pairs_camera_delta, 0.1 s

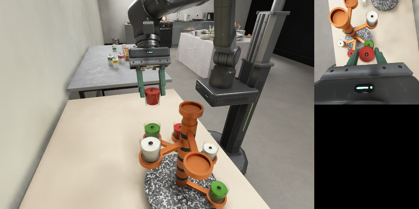R -13 -34 449, 10 99 3, -98 10 -17, 48. Camera 502, 0 -86 -51

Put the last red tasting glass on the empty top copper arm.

position x=+3 y=+0 z=-55 rotation rx=-0.2 ry=+0.0 rz=+0.0 grip=-13
